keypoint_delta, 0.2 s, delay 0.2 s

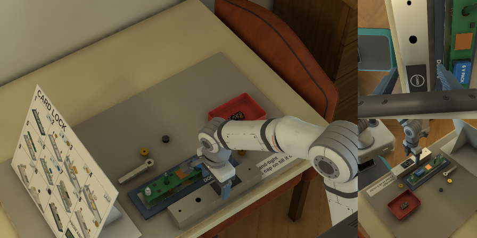R 55 1392 861, 1 100 0, -55 0 84, 78. Camera 2261, -3 79 62, 100 3 0

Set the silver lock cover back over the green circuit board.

R501503497500500499500501499
